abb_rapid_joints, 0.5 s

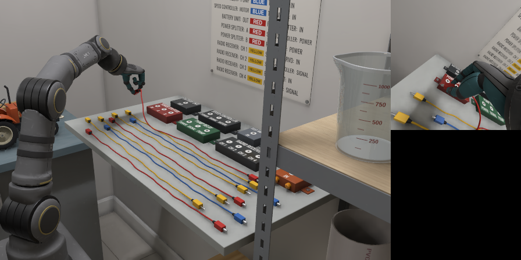R joints -29 13 14 75 -36 53 62, 510 298 98, 21 20 -96, 98 -10 19, 2, tips 14 28 104, 13 49 105, 6 37 54. Torso joints 323. Base. Camera -134 -864 511, 56 73 -39, 80 -61 0
MoveAbsJ [-28.8,13.2,13.8,75.3,-36.1,52.8,62.1], vmax, fine, tool0;
g_MoveTo 2.3;
Set_thumb [14.3,28.1,104.4];
Set_index [13.5,48.9,105.0];
Set_middle [5.6,37.1,53.5];
Set_torso [322.6];
Set_base [0.0,0.0,0.0];

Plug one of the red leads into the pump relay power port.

MoveAbsJ [-29.5,14.9,13.5,72.7,-38.4,56.2,59.0], vmax, fine, tool0;
g_MoveTo 0.0;
Set_thumb [14.6,33.6,102.9];
Set_index [13.8,43.6,104.0];
Set_middle [5.5,37.1,53.4];
Set_base [0.1,0.1,0.0];
